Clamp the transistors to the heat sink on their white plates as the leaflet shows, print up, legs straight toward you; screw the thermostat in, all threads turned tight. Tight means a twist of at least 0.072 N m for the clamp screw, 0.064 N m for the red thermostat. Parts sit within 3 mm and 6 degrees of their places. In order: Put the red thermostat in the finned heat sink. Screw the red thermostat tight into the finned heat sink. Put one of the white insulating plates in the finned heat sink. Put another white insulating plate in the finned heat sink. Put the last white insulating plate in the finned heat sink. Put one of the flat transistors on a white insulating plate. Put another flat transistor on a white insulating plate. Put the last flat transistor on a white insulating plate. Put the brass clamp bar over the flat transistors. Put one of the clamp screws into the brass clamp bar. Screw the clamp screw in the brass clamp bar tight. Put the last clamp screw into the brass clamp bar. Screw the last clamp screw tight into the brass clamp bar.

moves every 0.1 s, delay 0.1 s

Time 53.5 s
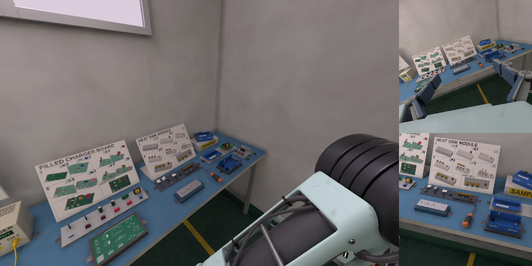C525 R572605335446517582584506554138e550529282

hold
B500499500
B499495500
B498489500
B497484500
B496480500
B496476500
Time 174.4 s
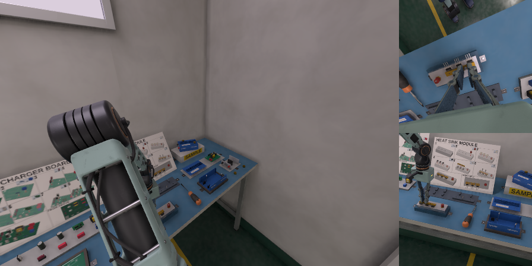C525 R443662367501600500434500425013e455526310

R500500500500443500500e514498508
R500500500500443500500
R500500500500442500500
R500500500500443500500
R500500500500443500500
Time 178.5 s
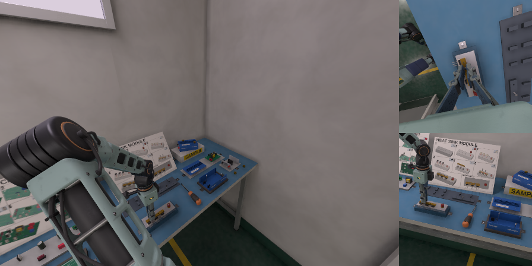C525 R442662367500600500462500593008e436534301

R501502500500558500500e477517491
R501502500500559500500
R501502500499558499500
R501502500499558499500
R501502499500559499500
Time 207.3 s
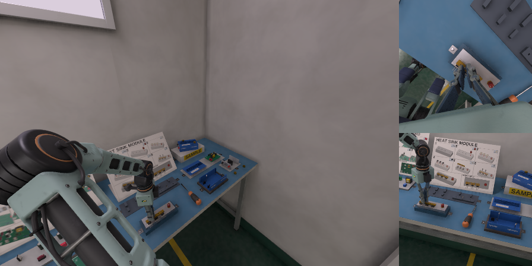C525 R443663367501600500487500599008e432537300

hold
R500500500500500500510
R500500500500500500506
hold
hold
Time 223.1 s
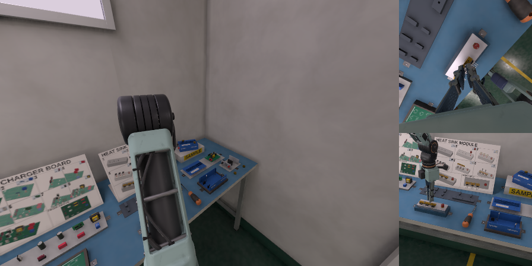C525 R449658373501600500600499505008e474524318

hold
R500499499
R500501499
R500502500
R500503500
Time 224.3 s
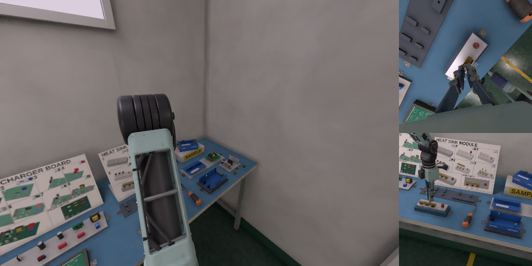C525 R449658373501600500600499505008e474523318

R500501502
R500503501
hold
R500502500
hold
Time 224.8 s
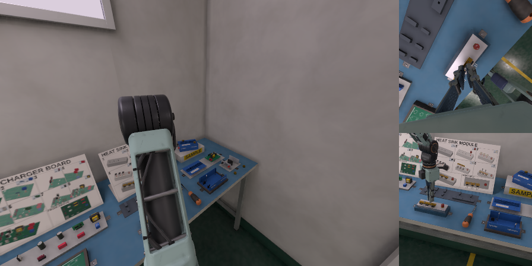C525 R449659373501600500600499505008e473524319

hold
hold
R500504500
R500508500e495504503
R500508500
R500506500
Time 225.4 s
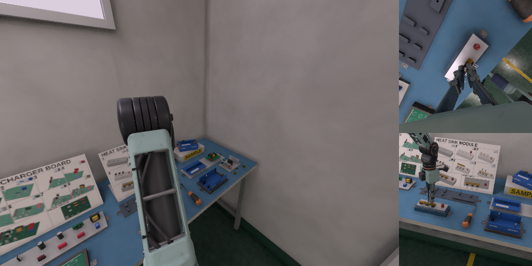C525 R449661373501600500600499505008e472525320

R501504500
hold
R500501500
hold
hold
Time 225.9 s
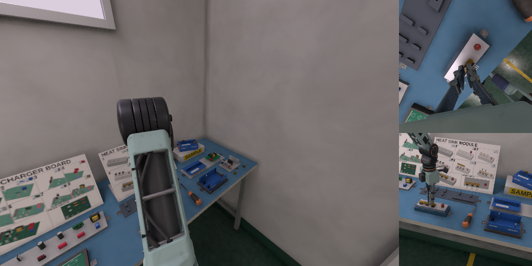C525 R449662373501600500600499505008e472525320

R500502500500500500507
hold
hold
hold
R500501500
R500500499
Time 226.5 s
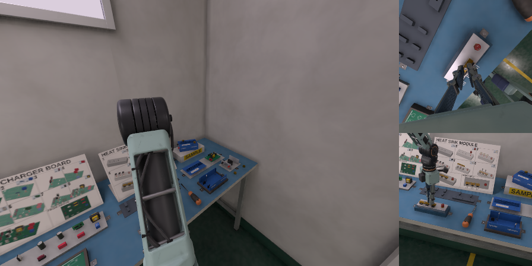C525 R449662373501600500600499505014e472525320

hold
R500500499
hold
hold
R500500500500500500492
hold
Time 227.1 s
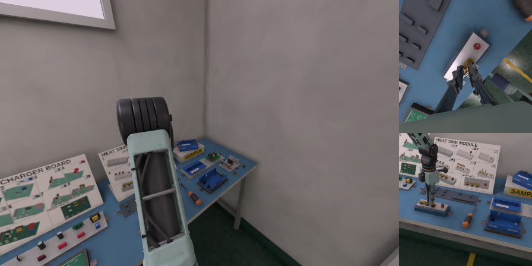C525 R449662373501600500600499505012e472525320

hold
hold
hold
R500500500500500500497
hold
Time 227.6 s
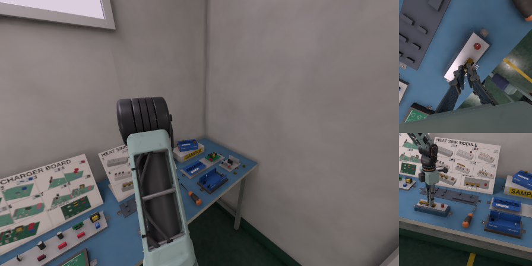C525 R449662373501600500600499505008e472525320

hold
R500501500500524500500
R500501500500549500500
R500501500500558500500
R501501500500559500500
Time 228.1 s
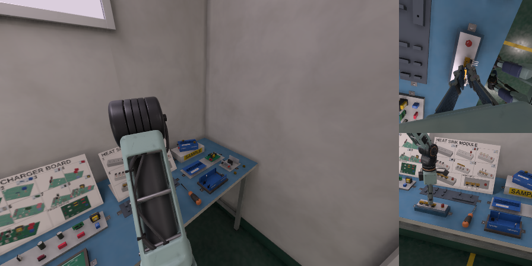C525 R449662373501600500586499449008e468525318

R501501500499559500500e480503493
R501501500499558500500
R501501500500559500500
R501501499500559499500
R501501499499558499500
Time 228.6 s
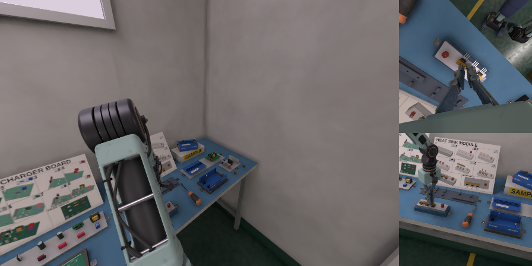C525 R449662373500600500492500400008e458527314

R501501499499558500500
R501502499500557500500e479507492
R501502499500557499500
R501502499499558499500
R501502499499559500500
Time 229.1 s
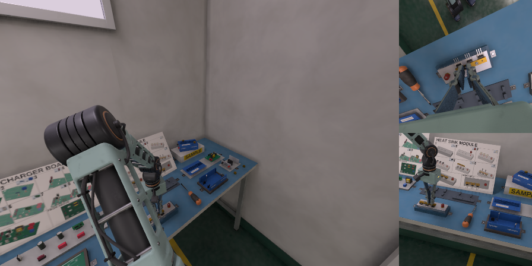C525 R449662373500600500407500462008e448530310

R501502498499558500500
R500502498499558499500e477513492
R500502498499558499500
R500502499500559500500
R500502499500558500500e478515492
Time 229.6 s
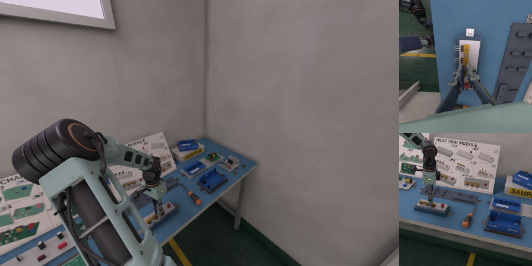C525 R449662373500600500426500567008e437536306

R500502499499558500500
R500502499499558499500
R500502499499558499500e479519492
R500502499500558500500
R500502499500558500500
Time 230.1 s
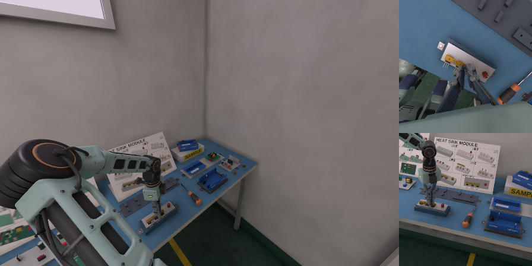C525 R449662373500600500526500597008e427545302

R500502500499558500500e481521494
R500502500499558499500
R500501500500558499500
R500501500500554499500
R500501500500534500500
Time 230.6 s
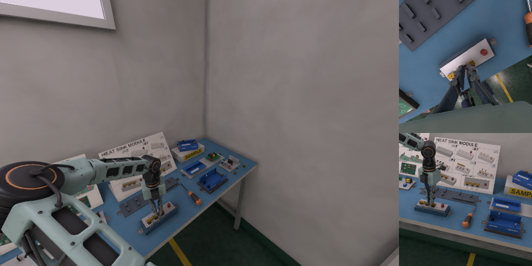C525 R449662373500600500598500522008e419554299

hold
hold
hold
R500501500500500500505
hold
hold
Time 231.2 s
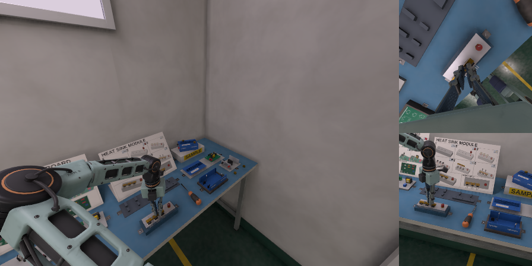C525 R449662373500600500599500512011e418555299

hold
R500501500500487499500e500500501
R500500500500463499500
R500500499499447500500e511485504
R501500499500443500500
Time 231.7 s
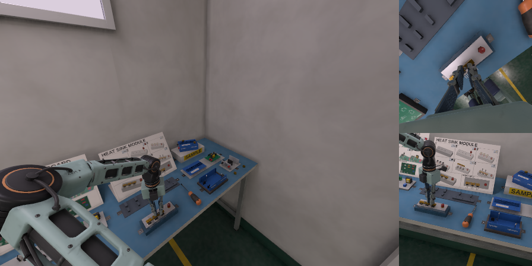C525 R449662373501600500589499546013e421552300

R500499500500442500500
R500499500500442500500e515483506
R500500501500442500500
R500500500500443500500
R500500500500443501500
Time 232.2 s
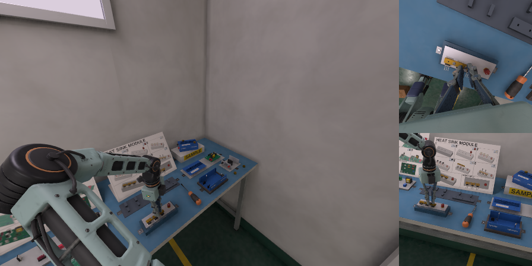C525 R449662373501600500489501599013e429542303

R500500500500442500500e518485507
R500500500500442500500
R499500500500443500500
R500499500500442500500
R500499500500442500500e518490506
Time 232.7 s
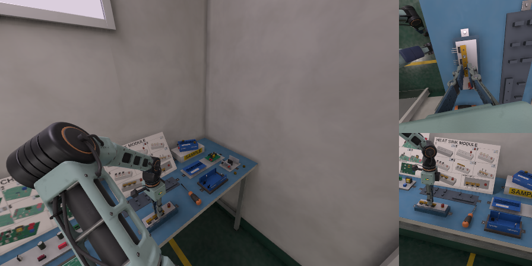C525 R449662373501600499406501534013e440534307

R500500500500443500500
R500500500500443500500
R501500500500443500500
R500500500500442500500
R500500500500443500500
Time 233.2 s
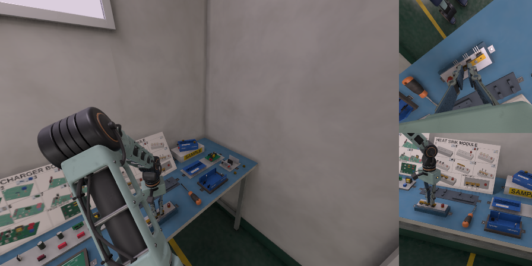C525 R449662373501600499426500432013e451529311

R500500500500443500500e516495507
R500500500500442500500
R499500500500442500500
R500500500500443500500
R500500500500443500500
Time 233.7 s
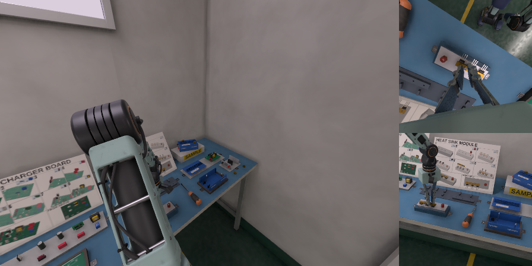C525 R449662373501600499516499401013e461526316

R500500500500443500500
R500500500500443500500e514498506
R500500500500442500500
R500500499500442500500
R501500500500454500500
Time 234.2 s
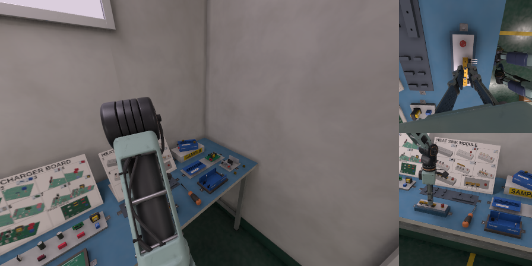C525 R449662373501600500595499470013e470525319

R501500500500474500500
R500500500500489500494
hold
hold
hold
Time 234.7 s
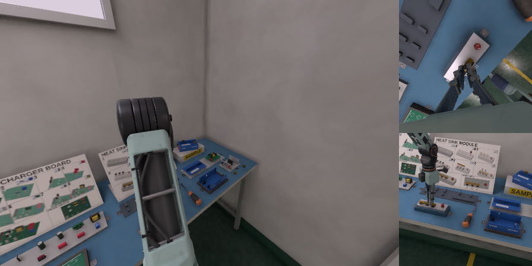C525 R449662373501600500600499506008e472525320

hold
R500500500500500500497
hold
hold
R500501500500525500500
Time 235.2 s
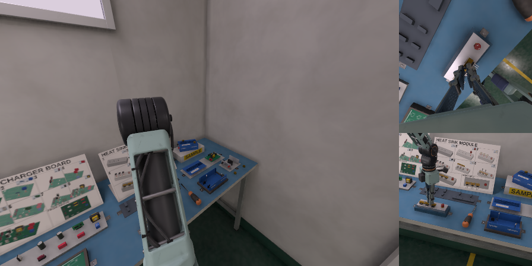C525 R449662373501600500600499501008e472525320

R500502500500550500500
R501502500500558500500e481502493
R501502500500558500500
R501502500500560500500
R501502500500559500500
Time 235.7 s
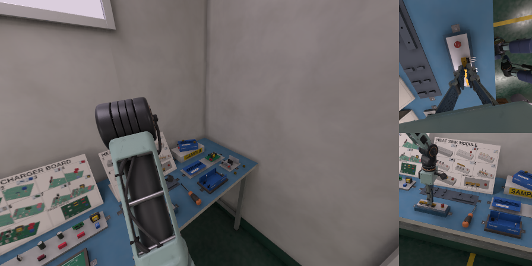C525 R449662373500600500556500417008e464526317

R501502500500559500500
R501502499499559500500e479505493
R501502499499559500500
R501502499499559499500
R501502499499559499500
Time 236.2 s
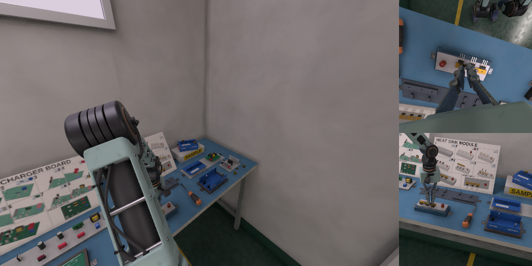C525 R449662373500600499451500413008e454528313

R501502499499559499500
R501502499500560500500e477510491
R501502498500559500500
R501502498499559499500
R500502499499559499500
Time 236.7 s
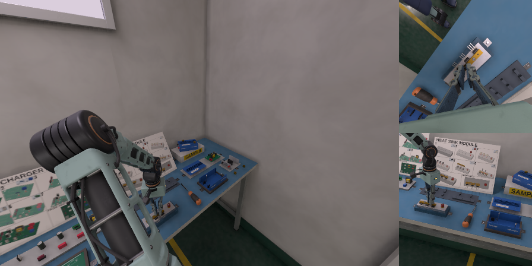C525 R449662373500600500400500505008e443533308

R500502498499559499500
R500502498500559500500e478515492
R500502499500559500500
R500502499499559500500
R500502499499559500500
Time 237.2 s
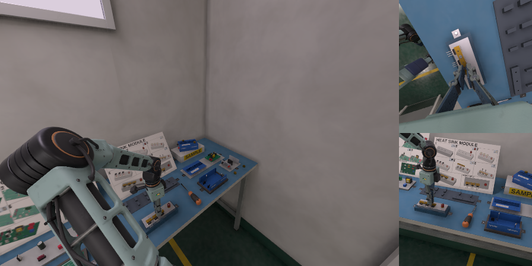C525 R449662373500600499471500596008e432540305

R500502499499558499500e478520492
R500502499500558499500
R500502499500559499500
R500502500500559500500e482520494
R500502500500559500500
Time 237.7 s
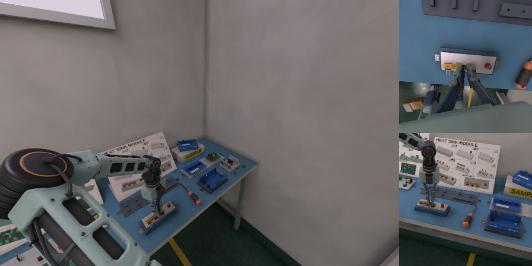C525 R449662373500600500564500577008e422549301

R500502500499559500500
R500501500499555500500e487520497
R500501500500535499500
hold
hold
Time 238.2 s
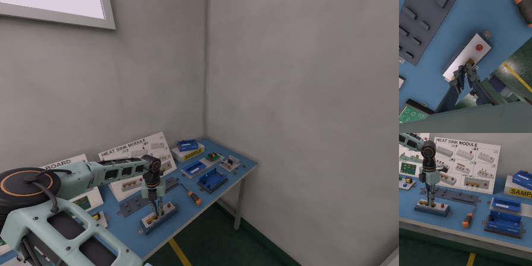C525 R449662373500600500599500512008e417556299

R501501500500500500500
R501501500500500500505
hold
R500501500
hold
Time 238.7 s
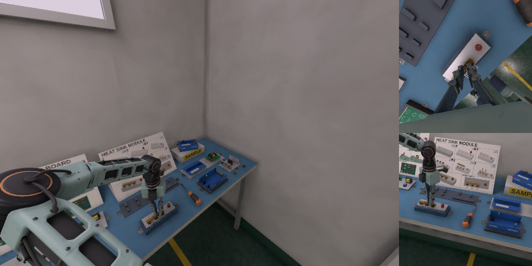C525 R449662373500600500599500512013e417556299

R499501500500496500500
R500501500500476500500
R500500500500454500500
R500500500500444500500
R500500501500442500500e512484504
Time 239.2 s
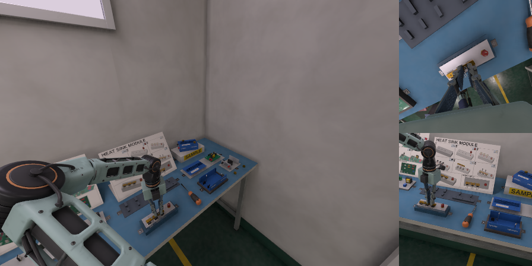C525 R449662373500600500569500572013e422550300

R499500500500442500500
R500500500500442500500
R500500500500442500500
R500500500500442500500e517484506
R499500500500442500500
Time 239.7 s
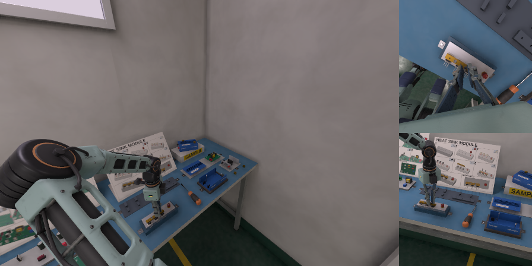C525 R449662373501600499478501597013e430541303

R500500500500443500500
R500500500500442500500
R500500500500443500500e518487507
R500499500500442500500
R500500500500442500500
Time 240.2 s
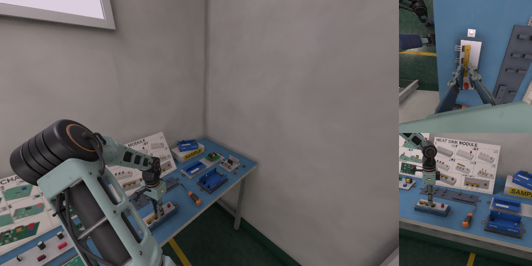C525 R449662373501600499403501525013e441534307

R500500500500442501500
R501500500500443500500e518492507
R500500500500443500500
R499500499500443500500
R500500500500442500500
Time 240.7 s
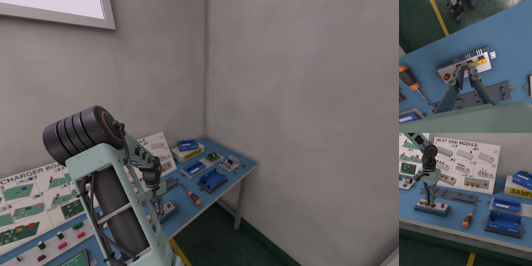C525 R449662373501600500434500425013e452529312

R501500500500442500500
R500500500500442500500
R500500500500442500500e514497506
R500500500500443500500
R500500500500443500500
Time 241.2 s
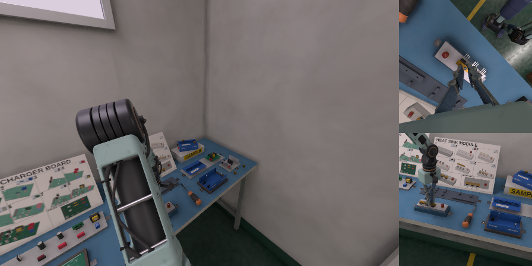C525 R449662373501600499547499411013e461526316

R500500500500443500500
R500500500500442500500
R500500500500443500500
R500500500500446500500
R500500500500463500500
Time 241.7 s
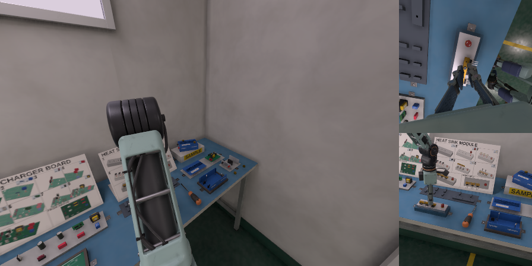C525 R449662373501600499599499489013e470525320

R500500500500483501494
R500501500500494501500
hold
R500500500500500500500
hold
R500500500500500500497
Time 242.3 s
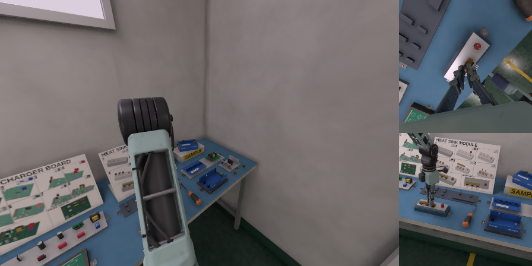C525 R449662373500600499600500505008e472525320

hold
hold
R500501500500525500500e489500496
R500502500500549500500
R500502500500558499500
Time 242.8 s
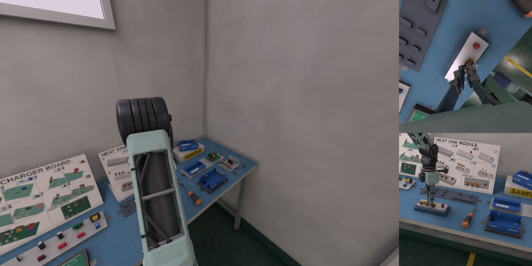C525 R449662373500600500595500469008e469525319

R501502500500558500500
R501502500500559500500
R501502500499559500500
R501502500499559500500e479505493
R501502499499559499500
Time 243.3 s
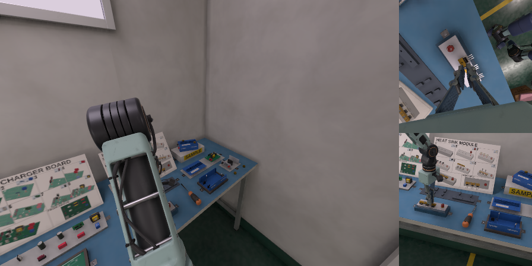C525 R449662373500600499515499401008e459527315

R501502499500559499500
R501502499500559499500
R501502499499559500500
R501502499499559500500
R501502499499559500500e477510492
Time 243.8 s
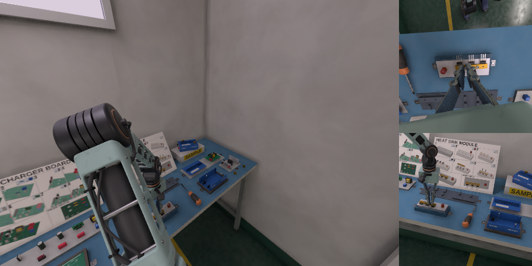C525 R449662373500600500418500443008e450530311

R501502499499558499500
R501502499499558499500
R501502498500558499500
R500502498500559500500
R500502499499559500500e477516492
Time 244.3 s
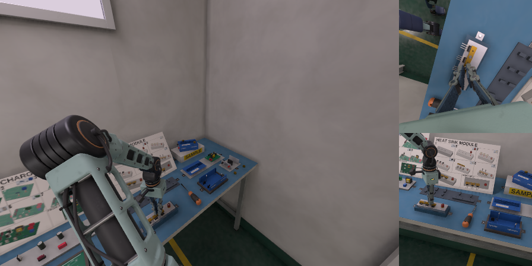C525 R449662373500600500412500548008e439535307

R500502499499558500500
R500502499499559500500
R500502499499559500500
R500502499499558499500e478520493
R500502499500557499500
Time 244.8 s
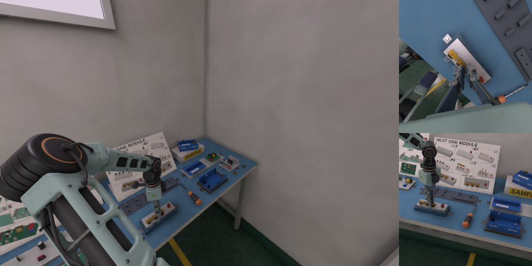C525 R449662373500600499493501600008e428544303

R500502499500559499500
R500502500500560500500e483521495
R500502500500558500500
R501502500499558500500
R501501500499554500500e487519496
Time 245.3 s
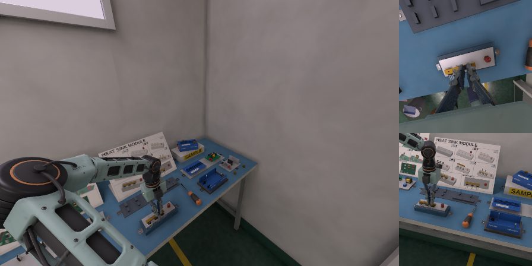C525 R449662373500600500586500551008e420553300

R501501500500533499500
R500501500500512499500
hold
hold
R500501500500500500506
